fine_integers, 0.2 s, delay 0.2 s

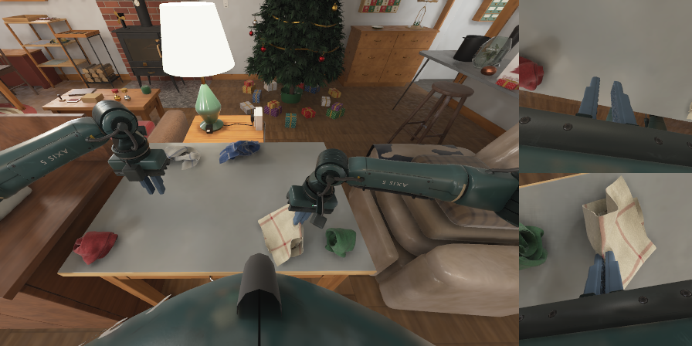R 397 -110 844, 0 19 -98, -4 98 19, 3. L 447 282 921, -1 0 -100, 1 -100 0, 18. Base. Head 0 45. Camera 111 0 1320, 71 0 -71, 0 -100 0
39654,-11049,84445,-567,31268,2946,260,44683,28175,92122,-31402,-198,144,1781,0,0,0,-6,7865

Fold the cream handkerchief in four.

39554,-13662,81883,-569,31216,4085,325,44685,28176,92122,-31399,-196,143,1781,-1,11,0,-7,7867
